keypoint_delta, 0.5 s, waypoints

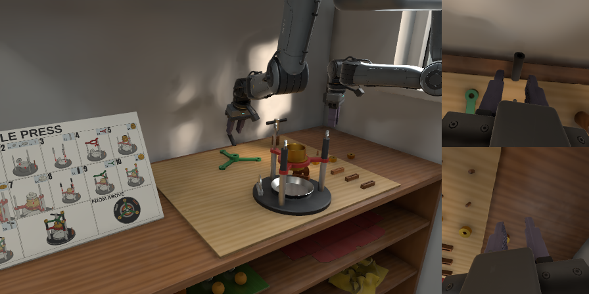R 441 386 1279, 0 100 0, 53 0 85, 30. L 50 427 1310, -19 91 37, 89 0 45, 34. Base. Camera 505, 0 36 93, 100 1 0

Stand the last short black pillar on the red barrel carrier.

R500500499500501500500501500 L488546520509499502510504500
